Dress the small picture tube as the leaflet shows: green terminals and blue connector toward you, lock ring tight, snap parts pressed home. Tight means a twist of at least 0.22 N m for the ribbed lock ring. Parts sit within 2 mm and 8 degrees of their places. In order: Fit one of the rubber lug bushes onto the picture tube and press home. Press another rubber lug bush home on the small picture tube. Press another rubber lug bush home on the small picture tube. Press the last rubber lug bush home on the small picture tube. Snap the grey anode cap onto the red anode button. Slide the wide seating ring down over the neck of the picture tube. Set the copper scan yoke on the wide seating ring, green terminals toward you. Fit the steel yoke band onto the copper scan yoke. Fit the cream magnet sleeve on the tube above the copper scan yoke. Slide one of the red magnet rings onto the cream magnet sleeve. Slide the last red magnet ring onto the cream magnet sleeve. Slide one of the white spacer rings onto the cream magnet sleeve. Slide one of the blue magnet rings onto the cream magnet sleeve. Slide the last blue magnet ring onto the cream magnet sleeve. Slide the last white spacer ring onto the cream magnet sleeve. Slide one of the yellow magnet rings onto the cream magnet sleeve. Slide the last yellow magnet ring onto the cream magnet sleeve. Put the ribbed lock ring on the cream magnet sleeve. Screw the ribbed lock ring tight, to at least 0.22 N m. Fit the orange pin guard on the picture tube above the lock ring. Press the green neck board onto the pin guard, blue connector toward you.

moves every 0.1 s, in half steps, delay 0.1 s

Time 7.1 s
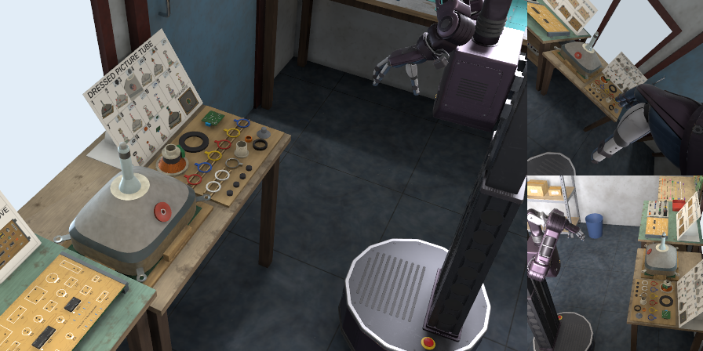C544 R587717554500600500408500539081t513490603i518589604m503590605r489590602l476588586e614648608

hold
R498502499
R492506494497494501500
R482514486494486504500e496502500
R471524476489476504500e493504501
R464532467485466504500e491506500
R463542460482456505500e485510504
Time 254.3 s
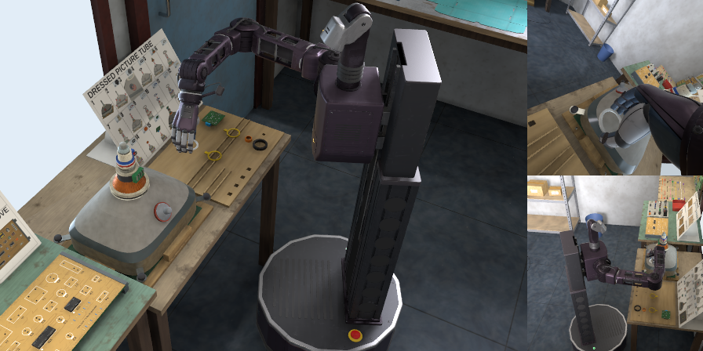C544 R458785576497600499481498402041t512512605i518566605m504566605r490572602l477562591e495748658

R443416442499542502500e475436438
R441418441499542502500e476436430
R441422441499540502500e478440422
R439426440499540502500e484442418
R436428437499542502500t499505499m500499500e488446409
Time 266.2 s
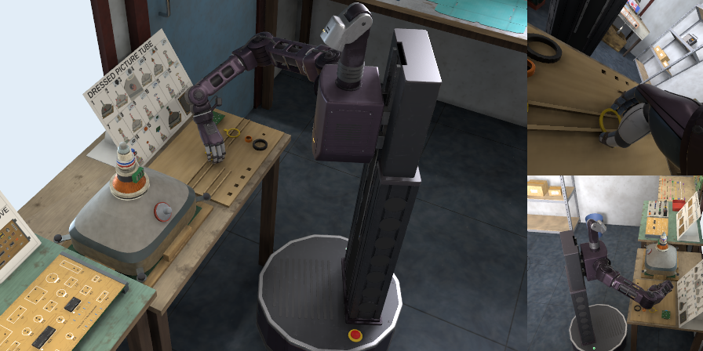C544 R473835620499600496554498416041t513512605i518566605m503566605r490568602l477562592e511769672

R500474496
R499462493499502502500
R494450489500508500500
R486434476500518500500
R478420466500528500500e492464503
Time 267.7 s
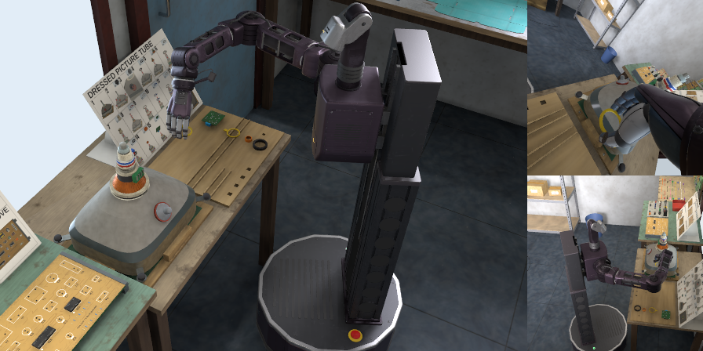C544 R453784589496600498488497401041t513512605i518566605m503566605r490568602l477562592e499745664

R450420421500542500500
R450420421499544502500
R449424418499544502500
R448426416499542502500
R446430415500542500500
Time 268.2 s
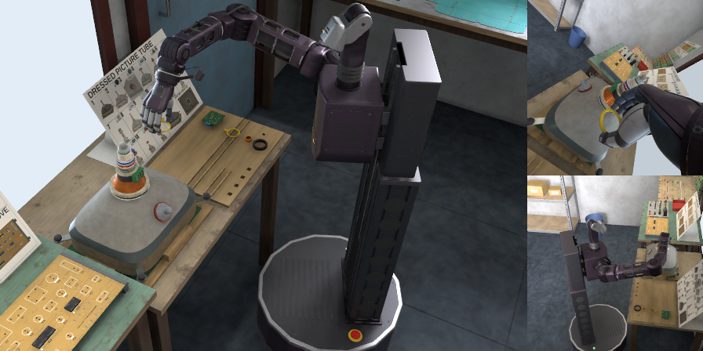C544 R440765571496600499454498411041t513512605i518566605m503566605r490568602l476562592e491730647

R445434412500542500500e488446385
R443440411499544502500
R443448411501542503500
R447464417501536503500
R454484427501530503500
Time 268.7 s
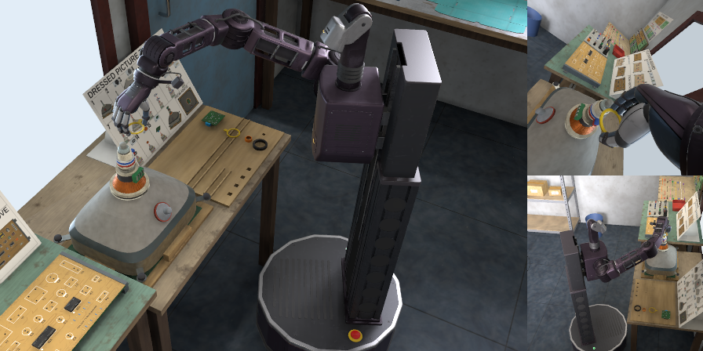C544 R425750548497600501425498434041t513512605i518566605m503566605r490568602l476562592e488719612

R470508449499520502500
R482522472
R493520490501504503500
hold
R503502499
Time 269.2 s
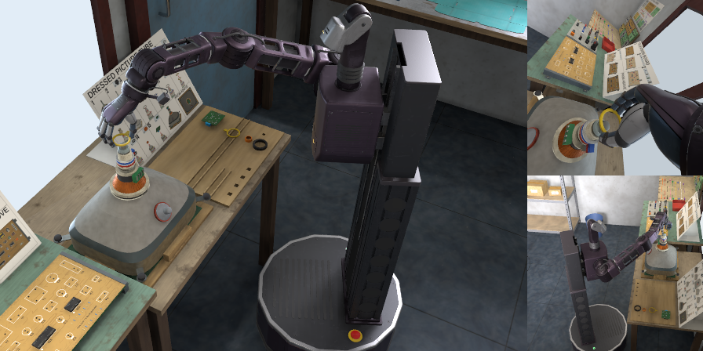C544 R420752541496600501419498441041t513512605i518566605m503566605r490568602l476562592e489722600

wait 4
R503500499
hold
hold
hold
R504514502
R505528502498500499500
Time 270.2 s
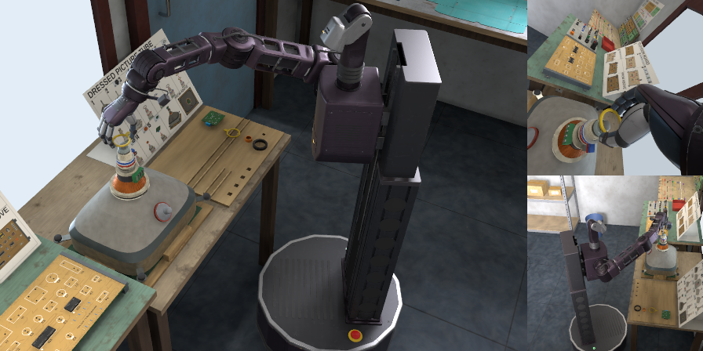C544 R420753541496600501419497441041t513512605i518566605m503566605r490568602l476562592e488722600

R505538504
R504536502
R503532499e491522511
R503526497e490524509
R503526499t501504499r500499500e490526509
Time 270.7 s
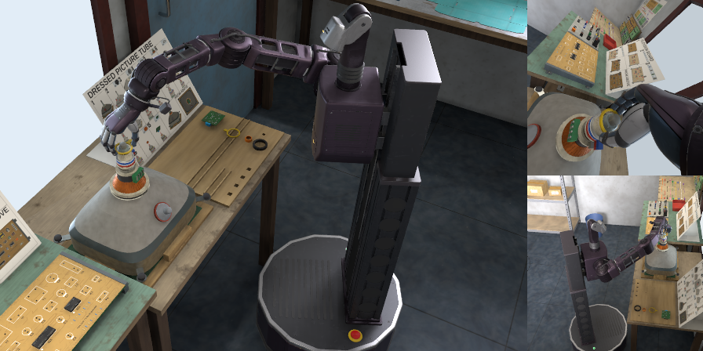C544 R421761542496600500419497441041t513512605i518566605m503566605r490568602l476562592e486727605

R503530499
R503526499
R503516499
hold
hold
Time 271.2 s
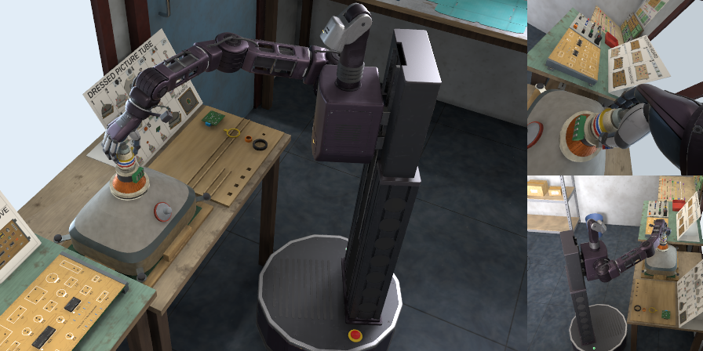C544 R421766542496600500419497441041t513512604i518566605m503566605r490567602l477562592e485730606

R500500500
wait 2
Rt500502500i500499500m500499500
Rt500501500i500501500m500501500
Rt500498500i500502500m500502500r500502500l500502500
Rt500496500i500505500m500504500r500505500l500505500
Rt500495500i500505500m500505500r500505500l500506500
R503498499r500504500l500507500
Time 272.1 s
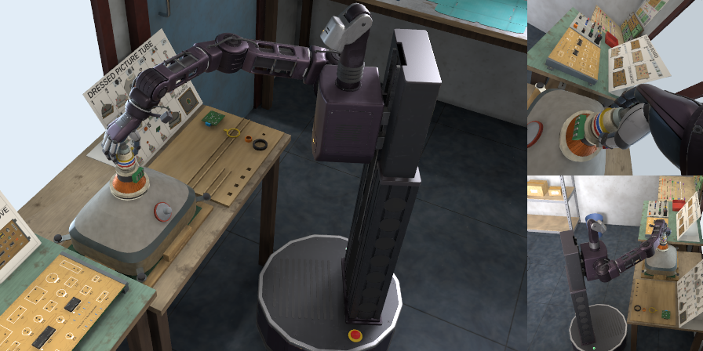C544 R421767542496600500419497441045t514510604i518568605m503568605r490568603l476564592e485730606

Rl500507500
Rt499499500l501505500
Rt499500500l501502500
Rl500501500
hold
R503498499
R503490499
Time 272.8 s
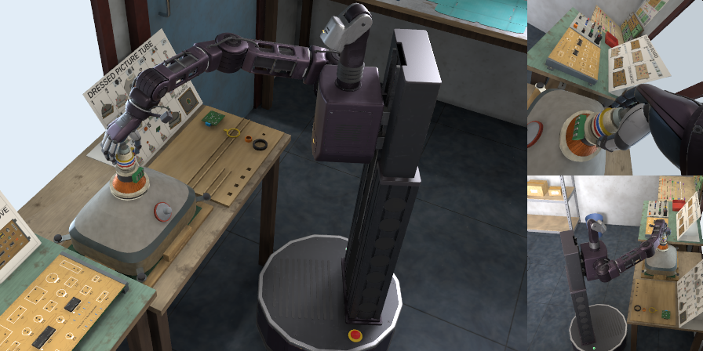C544 R421767542496600500419497441052t513507604i518572605m503572605r490572603l476574592e485730606

R503476499
R503456499
R503436499
R512428516500494500500
R533436545500484500500
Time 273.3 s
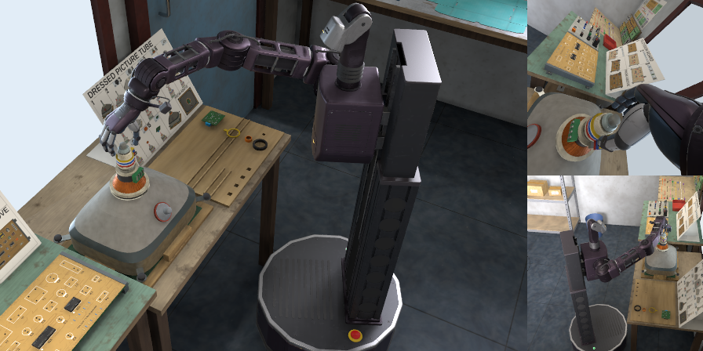C544 R421757542496600500419497441052t513507604i518572605m503572605r490572603l476574592e486727605

R551458577500474500500
R561486599500468500500e506490640
R565512605500464500500
R569528605501462498500
R568538603501462498500
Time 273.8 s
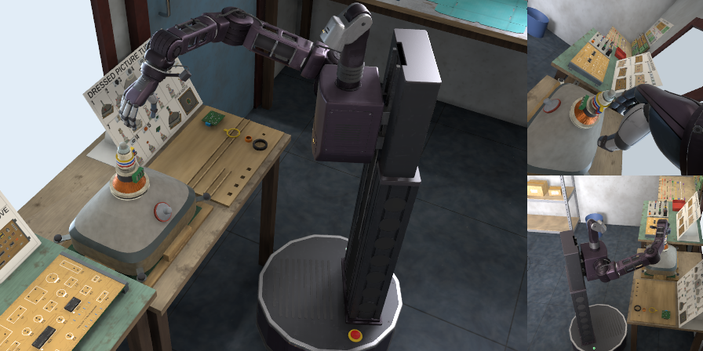C544 R433752562495600500435496424052t513507604i518572605m503572605r490572603l476574592e488723629

R567544600501462498500
R565550599501462498500e538546607
R564554596501462498500e546546599
R563558596501462498500
R562562593501462498500
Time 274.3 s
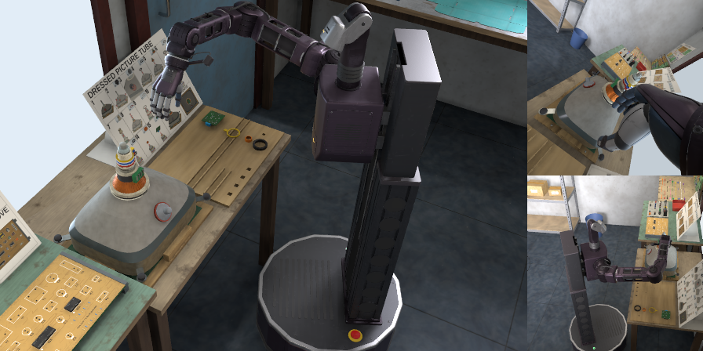C544 R448763586495600498461497408052t513507604i518572605m503572605r490572603l476574592e496734657

R560566592501462498500
R561568590503462499500
R559570590503462499500
R559572590501462498500
R558576587501462498500e562536547
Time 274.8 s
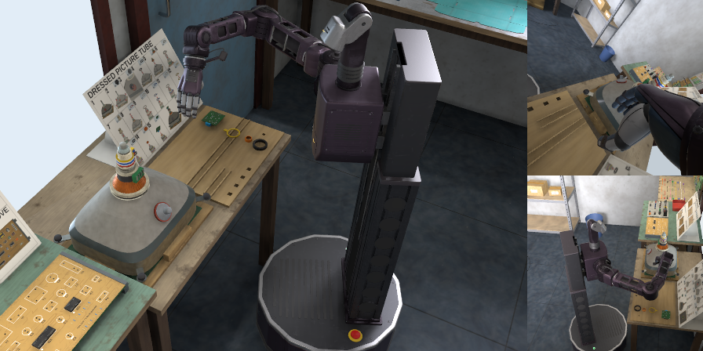C544 R463780610496600498494497400052t513507604i518572605m503572605r490572603l476574592e512748677

R557578584501462498500e564528544
R556580582501462498500
R554582581501464498500
R552584580501464498500
R551588577502462501500e542514519
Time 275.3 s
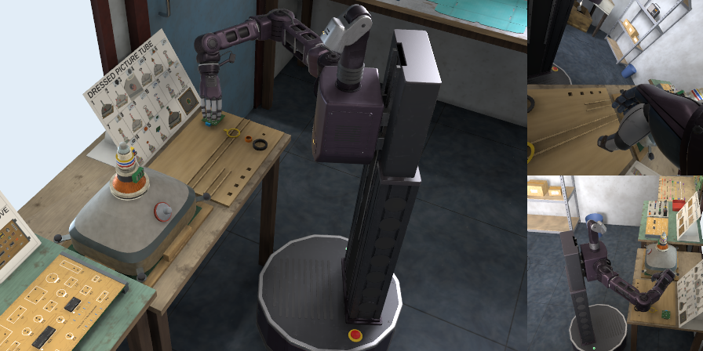C544 R475798628497600497521497402052t513507604i518572605m503572605r490572603l476574592e523754684

R546590573502462501500e532510512
R544592568502464501500e523506508
R541590560503466499500e511506505
R533582550502470501500e500508500
R522566534500476500500e493508497
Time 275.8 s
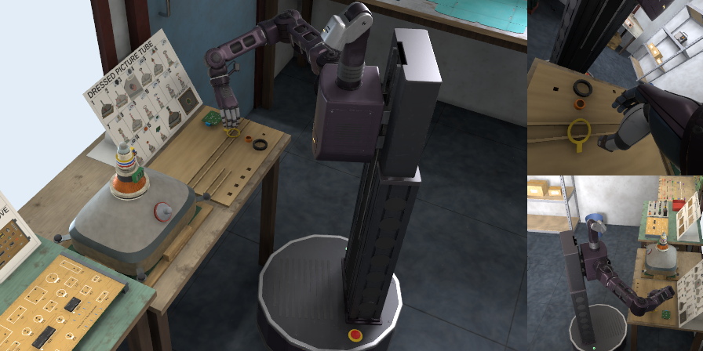C544 R485819644498600496549498413052t513507604i518572605m503572605r490572603l476574592e531757687

R513554519500486500500
R507536510
hold
hold
hold
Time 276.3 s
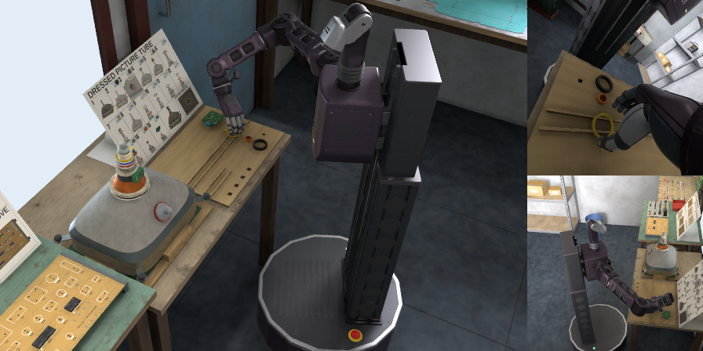C544 R488829649498600496556498417052t513507604i518572605m503572605r490572603l476574592e530759687

hold
hold
R499500497
R499498497
hold
R499498497
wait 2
R501512498
R501526498
R501530498
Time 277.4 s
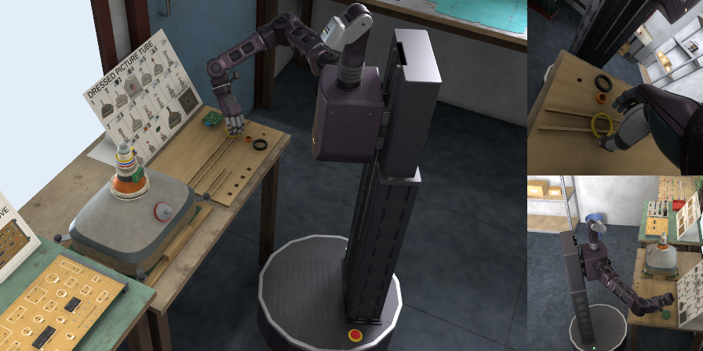C544 R487829648498600496556498417052t513507604i518572605m503572605r490572603l476574592e529759686

R501524498
R501516498
R501512498
hold
hold
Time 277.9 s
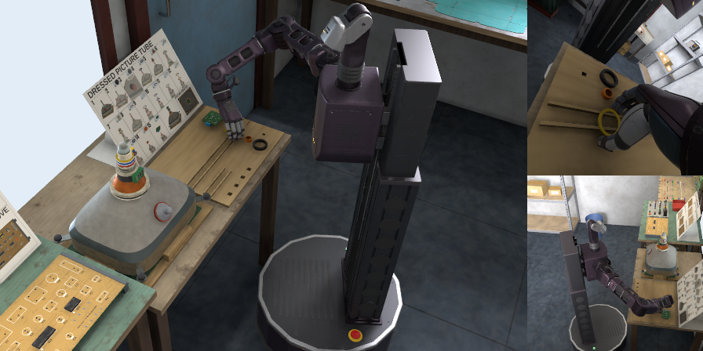C544 R487835648498600496556498417052t513507604i518572605m503572605r490572603l476574592e528762685

hold
R503498499t500506500i500495500m500495500r500495500l501494500
hold
Rm500495500l500495500
Rt500504500i500495500m500495500r500500499l500495500
R500500500t500501500i500495500m500495500l500495500
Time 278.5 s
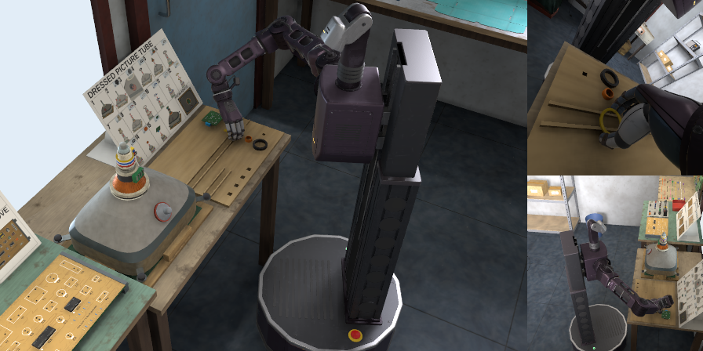C544 R488835648498600496556498417043t513512604i518567605m503568606r490569603l477568592e528761685

Rt500499500i500495500m500499500l500495500
Rt500504500i500499500r500499500
Rt500506499m500499499
Rm500498499l500499500
Rt501505500i500498500
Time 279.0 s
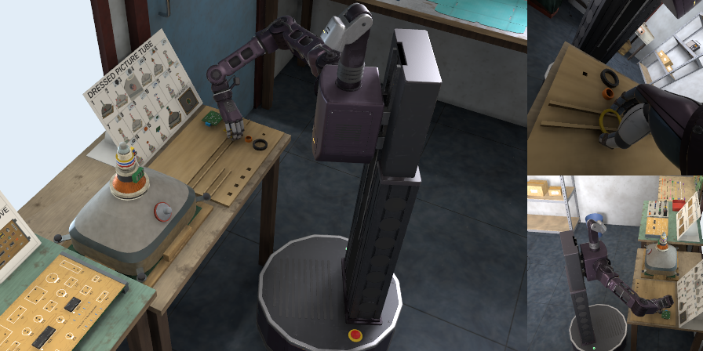C544 R488835648498600496556498417041t513512604i518566606m503567605r490570602l477562592e528761685

Ri499497499
Rm500497500
Rt500505500
hold
hold
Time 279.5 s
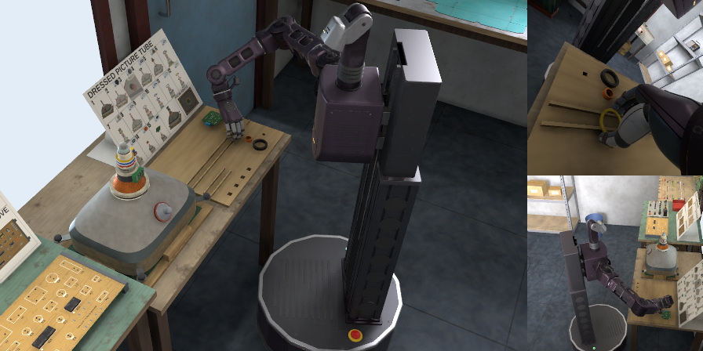C544 R488835648498600496556498417041t513512605i517566605m503566606r490570602l477562592e528761685

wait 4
R501498498
R501492498
R500484500
R501476498
R497462492500504500500
R492450483500508500500
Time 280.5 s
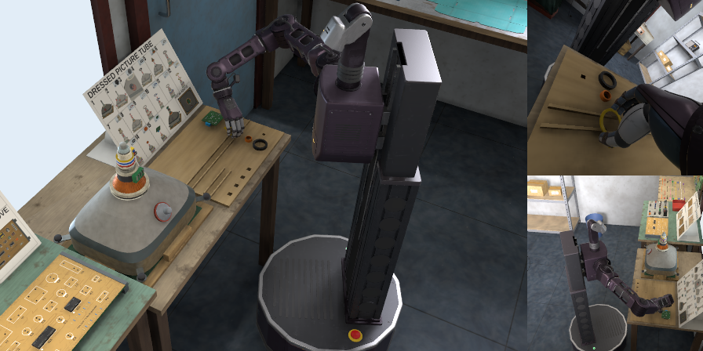C544 R487831648498600496555498417041t513512605i517566605m503566606r490569602l477562592e529760686

R483436470500516500500t499505499i501498500
R476426456500522500500e499476502
R465416441500530500500e488472497
R459412429500534500500e481472494
R453412422500536500500e472474490
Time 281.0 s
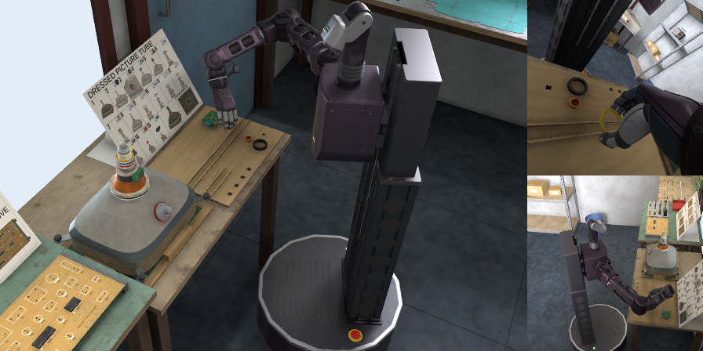C544 R482815639497600497541498409041t512512604i518566605m503566606r490569602l477562592e529755687

R452414420500536500500e465476485
R451416419498536499500e462472483
R451420417498536499500
R449422414498536499500
R449424414500536500500
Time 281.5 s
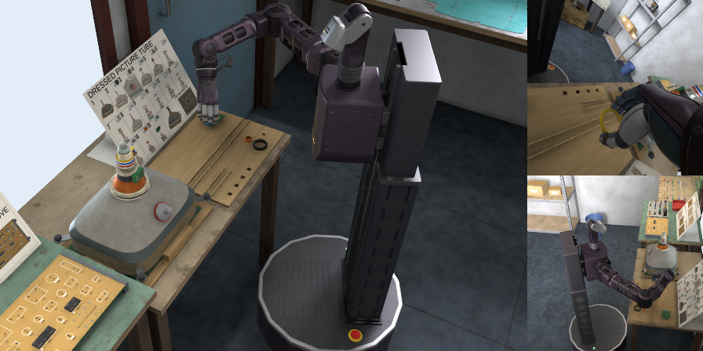C544 R469794619497600498509498400041t512512604i518566605m503566606r490569602l477562592e518747681

R447426413500536500500
R449428414500536500500
R448430411499536502500e448450449
R446430410499536502500e449446442
R447434408499536502500e450444434
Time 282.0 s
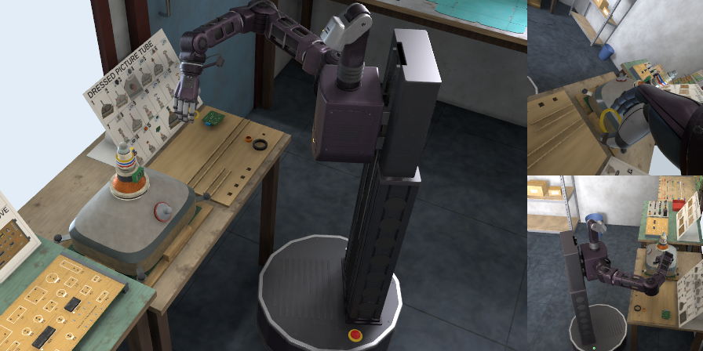C544 R456777598497600499480498402041t512512604i518566605m503566606r490569602l477562592e505737669

R445434408499536502500
R445438408499536502500
R445438408499536502500
R444440405500536500500
R444444405500536500500e468448394
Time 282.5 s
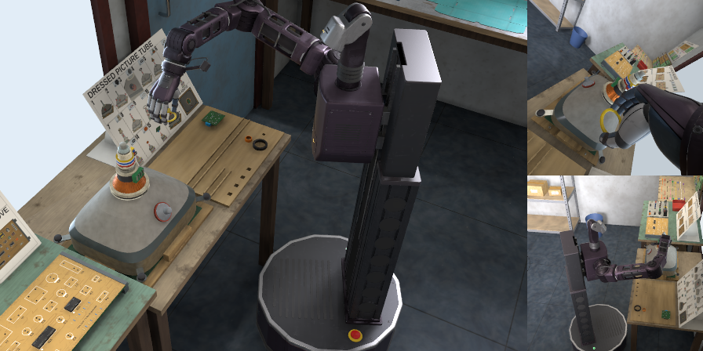C544 R442762576497600500452498412041t512512604i518566605m503566606r490569602l477562592e494725649

R441446402499536502500t501505500i499497500e474452386
R441450402501536503500e480460377
R441456402501536503500e484474368
R440466403501536503500e490488360
R445478412499532502500e495508364
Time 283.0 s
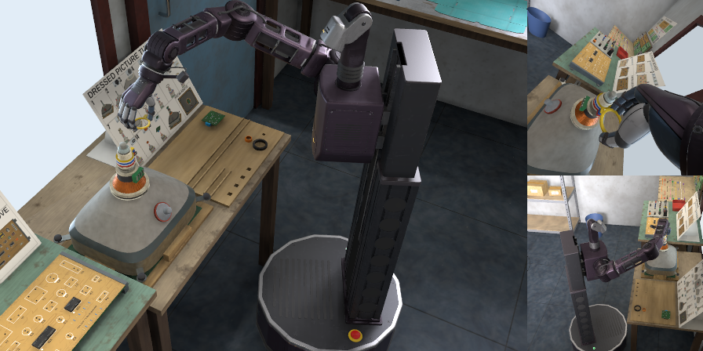C544 R429751556497600501431499428041t513512604i517565605m503566606r490569602l477562592e490717626

R453494422499526502500e497528374
R469512447499518502500e497536413
R483524470e492534453
R491520490
hold
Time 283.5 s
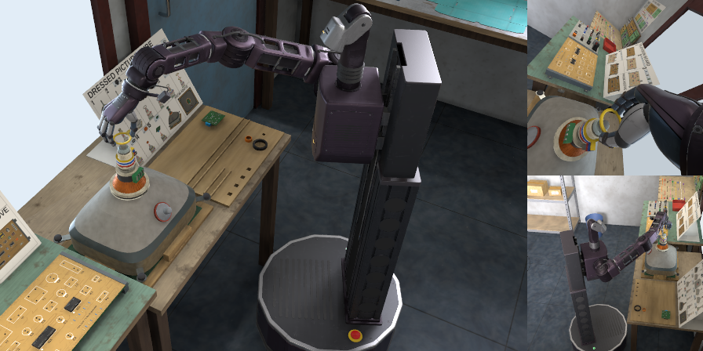C544 R421752542497600501420498440041t513512605i517565605m503566606r490569602l477562592e488722601

hold
hold
hold
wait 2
R504500500
hold
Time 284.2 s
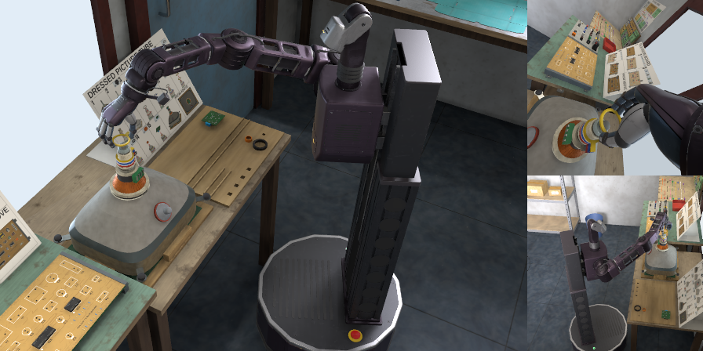C544 R420753541496600501420498440041t513512605i517565605m503566606r490569602l477562592e488723600

hold
R502498501
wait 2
R504512500504502502500
R504528500507502503500
R504538500
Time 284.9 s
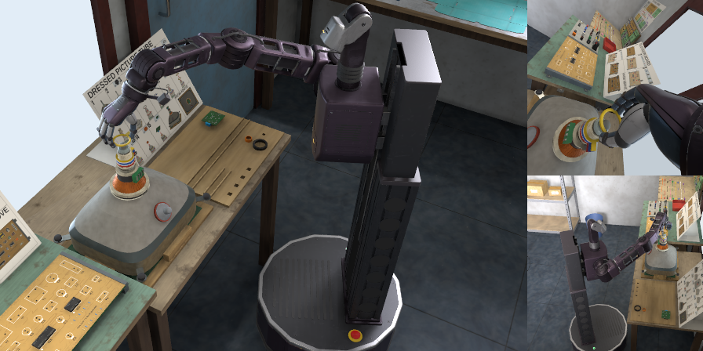C544 R421753542496600501420498440041t513512605i517565605m503566606r490569602l477562592e488723601

R503538499t499505499e490524513
R503530499
R503526499
R503524499
R503524499
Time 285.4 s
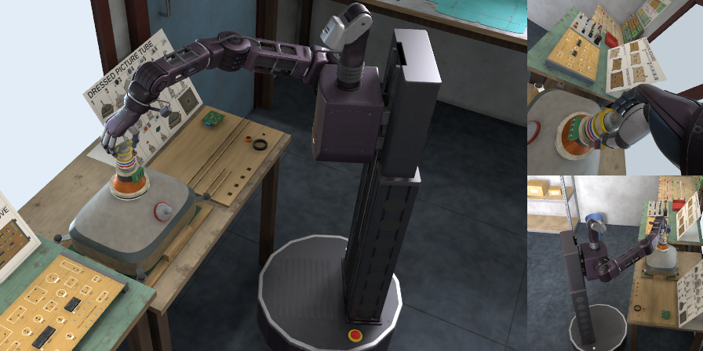C544 R421762542495600504420498440041t512512604i517565605m503566606r490569602l477562592e486727604

R503520499
R501514498
R501506498t501505500i500498500m500498500l500498500
hold
hold
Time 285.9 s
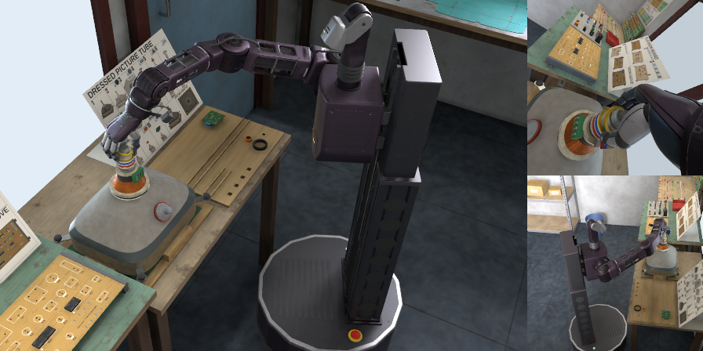C544 R421765542495600504420498440037t512514604i517563605m503564605r490569602l477561592e485729605

R501500498
Rt500504500
hold
hold
R501500498
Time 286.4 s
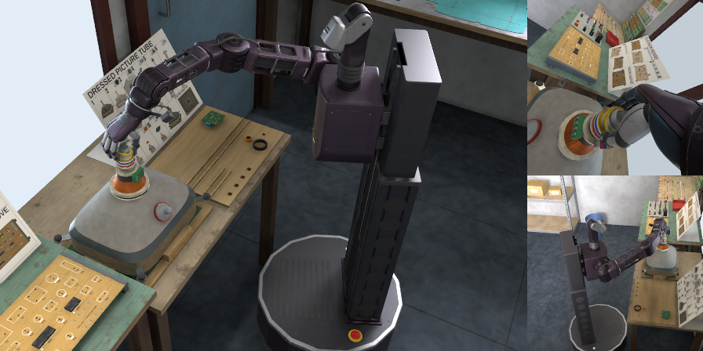C544 R421765542495600504420498440037t512514604i517563605m503564606r490569602l477560592e485729605

hold
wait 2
Rl500501500
Rt500499500i500504500m500504500r500503500l500506501
Rt500490501i500513501m500512500r500509500l500515500
Rt500485500i500517500m500516500r500512500l500517498
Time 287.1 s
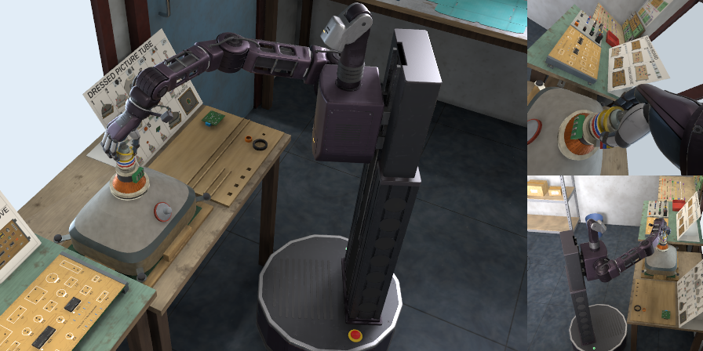C544 R421765542495600504420498440039t512513604i517564605m503565606r490570602l477563592e485729604

Rt500485500i500514500m500514500l500515496
Rt500491499
hold
hold
hold
hold
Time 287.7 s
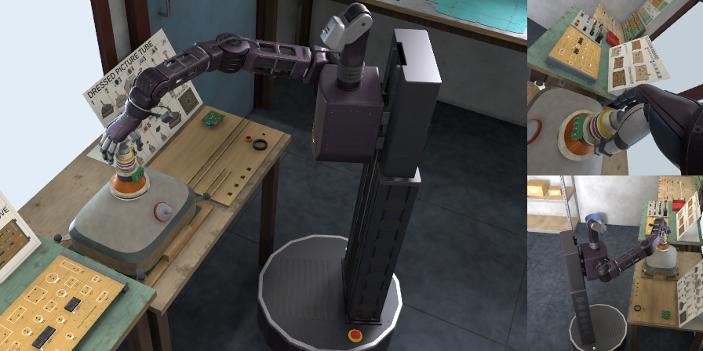C544 R421765542495600504420498440071t512497604i517580606m503581606r490581602l476581589e485729604

R503498499
R503490499
R503482499
R503468499
R503458499
R503456499
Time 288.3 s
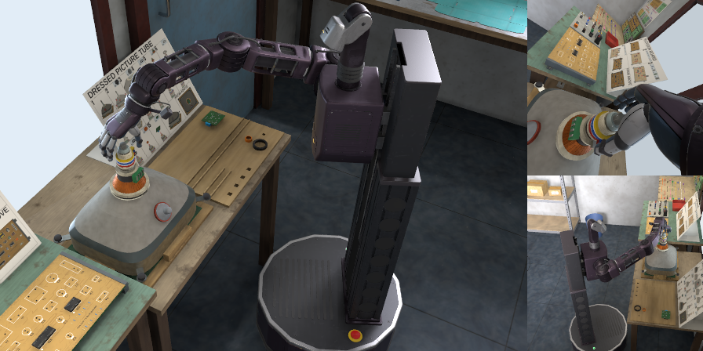C544 R421761542495600504420498440071t512497604i517580606m503581606r490581602l476581589e486728604

R503464499
R502478501
hold
hold
hold
R503496499
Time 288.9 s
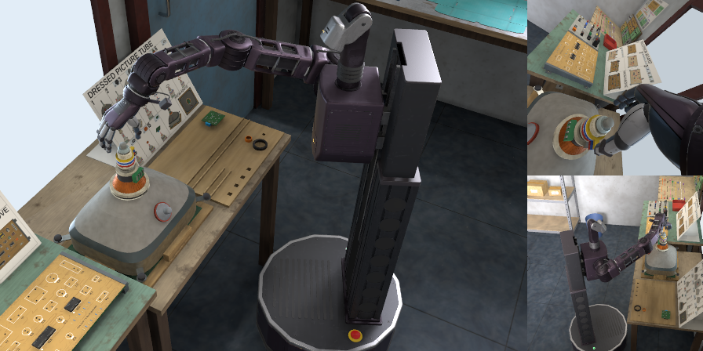C544 R421755542495600504420498440071t512497604i517580606m503581606r490581602l476581589e487725602

R503482499e500482500
R503464497e500462500
R503448497e501448498
R503440499e502446496
R500438500e502446495
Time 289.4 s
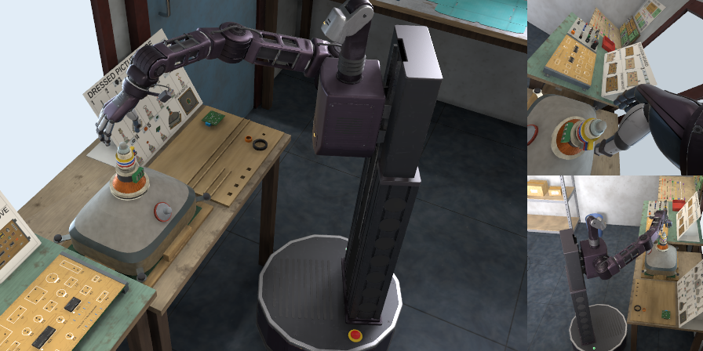C544 R421748542495600504420498440071t512497604i517580606m503581606r490581602l476581589e487719602

R500444500e501448498
R503458499e498452504
R503476499e498470505
hold
hold
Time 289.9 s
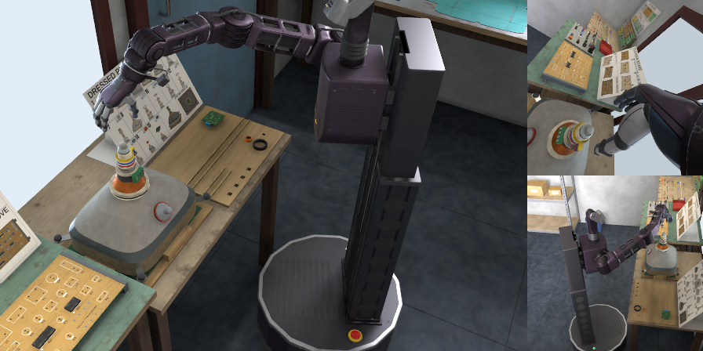C544 R421738542495600504420498440071t512497604i517580606m503581606r490581602l476581589e487708601

hold
hold
hold
B501502498
B503510492
B508523482
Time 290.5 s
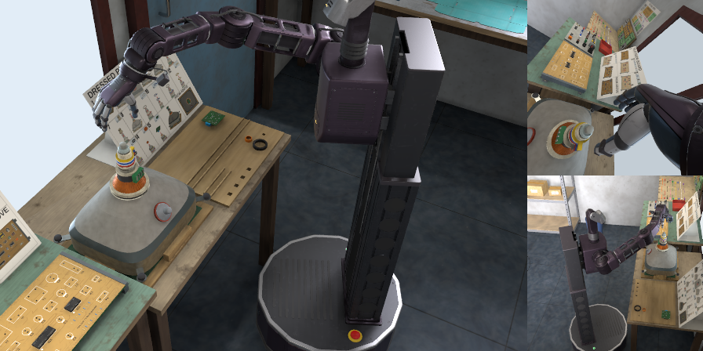C544 R420738542495600504420498441071t512497604i517580606m503581606r490581602l476581589e487708601

B513537472
B517548463
B520555458
B521558455
B522558455
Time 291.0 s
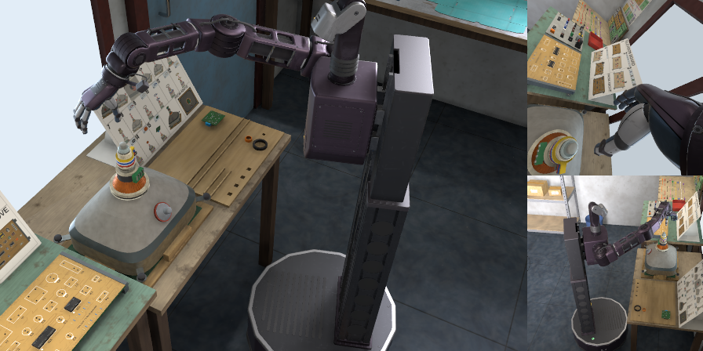C544 R407738538496600505412498452071t512497604i517580606m503581606r490581602l476581589e480708588

B520553459
B516545466
B512534473
B507520484
hold
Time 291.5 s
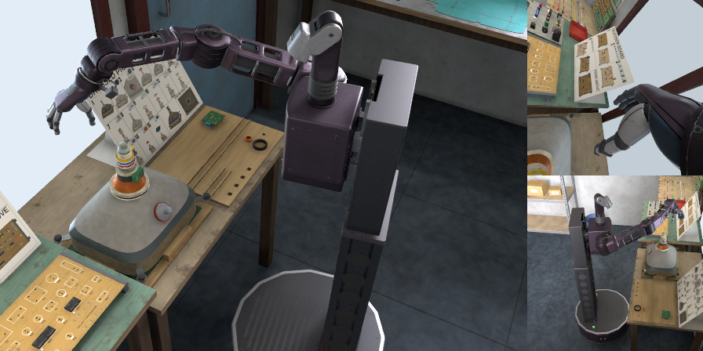C544 R394738537496600506407499462071t512497604i517580606m503581606r490581602l476581589e474708579

hold
hold
hold
hold
hold
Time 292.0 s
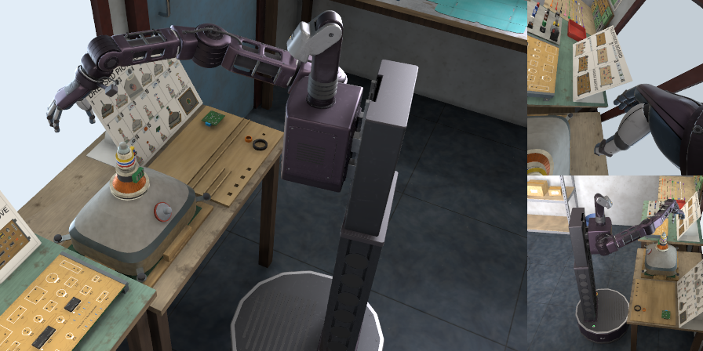C544 R394738538496600505407498462071t512497604i517580606m503581606r490581602l476581589e474708579

hold
hold
R512504508t500506500i500496500m500496500r500495500l500495502
R521512516500498500500
R537522530500494500500m500496500r500495500
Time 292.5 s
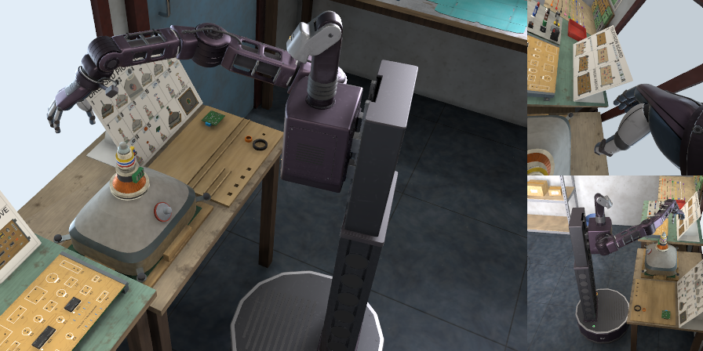C544 R396739539496600505407498462064t512501604i517578606m503578606r490578602l476578590e474708583

R550530540500488500500t500501500i500501500m500500499
R566542553498484499500t500505500i500498500m500499499
R577548563498480499500t500501500m500498500r500499500
R586552569499480497500t500505500i500498500m500499500e546520619
R587554569499478497500t500499500i500499500m500498500e553522611
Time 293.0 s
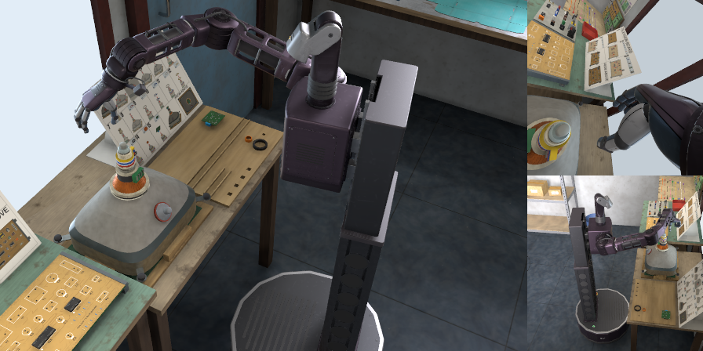C544 R411749552495600504413498451058t512505604i517575606m503576605r490575602l476577591e481711609

R587556569499478497500
R588558572499476497500m500499500
R588558572499476497500
R587558569500478496500
R586558569500478496500
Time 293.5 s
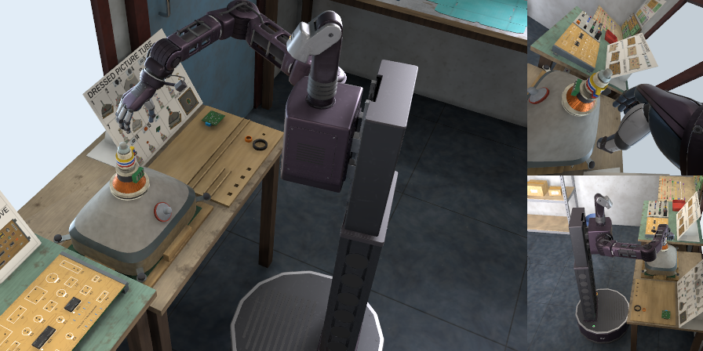C544 R432763569496600502423498436058t512505604i517575606m503575605r490575602l476577591e497719632

R586556569501478498500e586532569
R587556571501476498500
R587558571501476498500
R586560569499478497500
R586560569499478497500
